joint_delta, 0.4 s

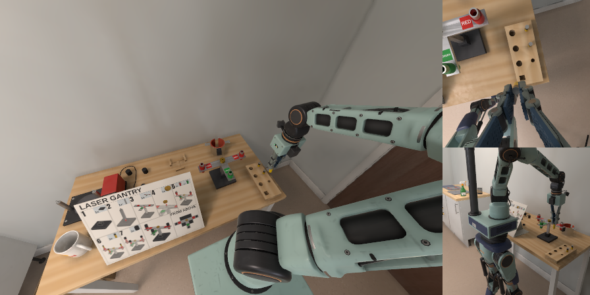R joints -57 -45 -88 130 -52 57 0, 282 -264 266, 13 0 -99, 0 -100 0, 12. Torso joints 447. Base. Camera -5 104 785, 65 -27 -71, -38 -93 0

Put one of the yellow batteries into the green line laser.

R589513636522574558495488 B500500500
